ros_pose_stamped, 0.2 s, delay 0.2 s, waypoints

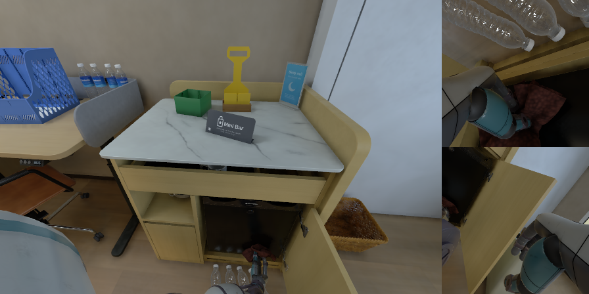R 259 -253 443, 42 -1 -91, 91 1 42, 40, tips 21 28 153, 30 88 154, 6 88 155. L 718 167 203, 87 49 10, -32 40 86, 0, tips 37 -43 154, 30 -72 157, 5 -53 151. Base. Head 40 34. Camera 250 57 1230, 63 53 -56, 64 -77 0
right_pose: {position: {x: 0.2587, y: -0.2534, z: 0.4432}, orientation: {x: 0.688, y: 0.693, z: 0.151, w: 0.156}}
right_gripper: {position: 0.0400}
right_thumb: {thumb_x: 0.0215, thumb_y: 0.0276, thumb_z: 0.1529}
right_index: {index_x: 0.0297, index_y: 0.0881, index_z: 0.1543}
right_middle: {middle_x: 0.0060, middle_y: 0.0879, middle_z: 0.1550}
left_pose: {position: {x: 0.7182, y: 0.1666, z: 0.2031}, orientation: {x: 0.176, y: 0.648, z: 0.520, w: 0.529}}
left_gripper: {position: 0.0000}
left_thumb: {thumb_x: 0.0366, thumb_y: -0.0430, thumb_z: 0.1541}
left_index: {index_x: 0.0302, index_y: -0.0716, index_z: 0.1573}
left_middle: {middle_x: 0.0054, middle_y: -0.0534, middle_z: 0.1508}
base: {forward: 0.0000, left: 0.0000, turn_left: 0.000}
head: {pan: 0.699, tilt: 0.600}

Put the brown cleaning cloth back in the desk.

right_pose: {position: {x: 0.2585, y: -0.2534, z: 0.4426}, orientation: {x: 0.688, y: 0.692, z: 0.152, w: 0.156}}
right_gripper: {position: 0.0402}
right_thumb: {thumb_x: 0.0216, thumb_y: 0.0274, thumb_z: 0.1530}
right_index: {index_x: 0.0297, index_y: 0.0883, index_z: 0.1543}
left_pose: {position: {x: 0.7249, y: 0.1740, z: 0.1718}, orientation: {x: 0.180, y: 0.652, z: 0.513, w: 0.528}}
left_gripper: {position: 0.0001}
left_thumb: {thumb_x: 0.0284, thumb_y: -0.0875, thumb_z: 0.1337}
left_index: {index_x: 0.0275, index_y: -0.0341, index_z: 0.1405}
left_middle: {middle_x: 0.0073, middle_y: -0.0484, middle_z: 0.1474}
base: {forward: 0.0000, left: 0.0003, turn_left: 0.000}
head: {pan: 0.690, tilt: 0.604}
